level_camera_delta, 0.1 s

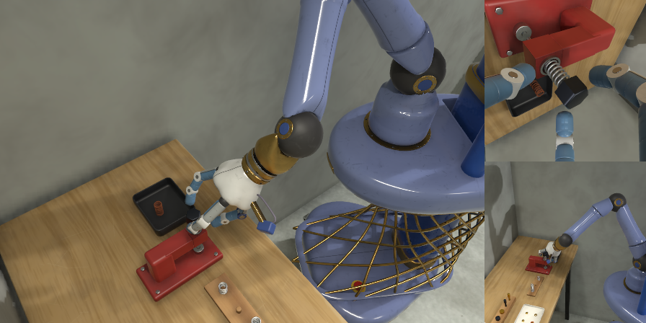R -80 636 449, -65 75 -7, -75 -66 -10, 53, tips 0 -38 147, 29 16 147, -29 16 147. Camera 771, 0 74 68, 100 0 0

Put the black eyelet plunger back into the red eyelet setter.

R515481501500500500496t500505500i500500500m500500500
